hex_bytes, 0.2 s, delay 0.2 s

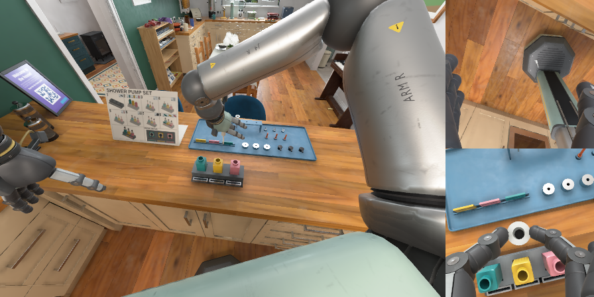R 4 414 482, 18 82 55, 96 -2 -29, 21, tips 0 -21 145, 23 87 141, 0 18 147, -23 87 141. L -391 350 163, 0 100 0, 98 0 22, 126, tips 0 76 145, 23 -74 147, 0 -74 147, -23 -74 147. Base. Camera 1589, 0 75 67, 100 0 0

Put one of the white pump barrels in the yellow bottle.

75A7EC8327E47FD81DF3B800800800800800800800800800800800800800800800800800800000800800800800800800800800800800800800800800800
